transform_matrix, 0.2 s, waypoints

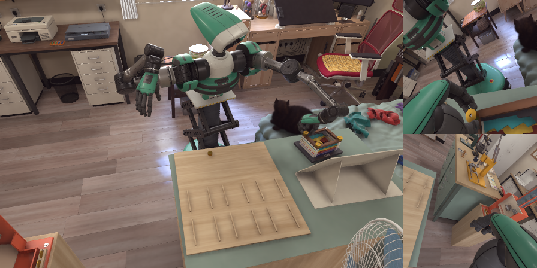R 326 -450 309, 0 0 -100, 76 -65 0, 96, tips 15 -12 123, 21 106 124, 4 106 125, -13 107 122, -28 104 102. L 573 245 100, 0 0 -100, 97 24 0, 16, tips 14 -31 124, 24 -61 125, 6 -64 126, -10 -43 56, -22 -42 51. Base. Camera 1212 -638 925, -68 32 -66, 42 91 0
right matrix: 0.650 0.760 0.000 0.326 0.760 -0.650 0.003 -0.450 0.002 -0.002 -1.000 0.309; gripper: 0.096; thumb: 0.015 -0.012 0.123; index: 0.021 0.106 0.124; middle: 0.004 0.106 0.125; ring: -0.013 0.107 0.122; little: -0.028 0.104 0.102
left matrix: -0.243 0.970 0.005 0.573 0.970 0.243 0.000 0.245 -0.001 0.005 -1.000 0.100; gripper: 0.016; thumb: 0.014 -0.031 0.124; index: 0.024 -0.061 0.125; middle: 0.006 -0.064 0.126; ring: -0.010 -0.043 0.056; little: -0.022 -0.042 0.051
base: 0.000 0.000 0.000

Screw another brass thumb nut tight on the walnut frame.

right matrix: 0.650 0.760 0.000 0.327 0.760 -0.650 0.003 -0.449 0.002 -0.002 -1.000 0.309
left matrix: -0.246 0.969 0.005 0.574 0.969 0.246 0.001 0.244 0.000 0.005 -1.000 0.100; gripper: 0.001; thumb: 0.013 -0.042 0.121; index: 0.023 -0.055 0.123; middle: 0.006 -0.056 0.123; ring: -0.011 -0.043 0.056
